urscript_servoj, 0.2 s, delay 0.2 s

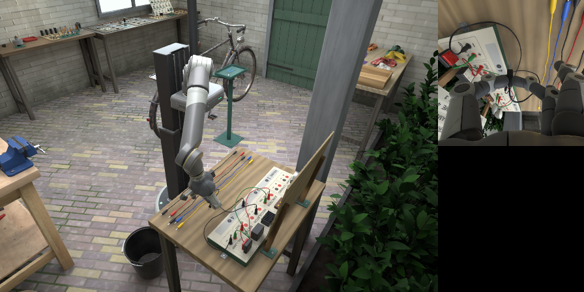R joints 47 59 -14 68 11 75 106, 505 -501 143, 17 23 -96, -94 33 -9, 5, tips 0 -17 158, 30 94 176, 0 11 160, -30 94 176. Torso joints 890. Base. Camera 973 -1177 1039, -43 68 -59, 84 54 1
servoj([0.8181, 1.0253, -0.2486, 1.1880, 0.1856, 1.3046, 1.8563])
rq_move(247)
set_thumb([0.000, -0.017, 0.158])
set_index([0.030, 0.094, 0.176])
set_middle([0.000, 0.011, 0.160])
set_ring([-0.030, 0.094, 0.176])
set_torso([0.890])
set_base([0.000, 0.000, 0.0000])

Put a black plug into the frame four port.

servoj([0.9441, 1.1646, -0.1309, 1.0093, 0.2949, 1.5779, 1.9172])
rq_move(255)
set_thumb([0.000, -0.007, 0.153])
set_middle([0.000, -0.004, 0.151])
set_ring([-0.030, 0.095, 0.176])
set_base([0.000, 0.000, 0.0001])
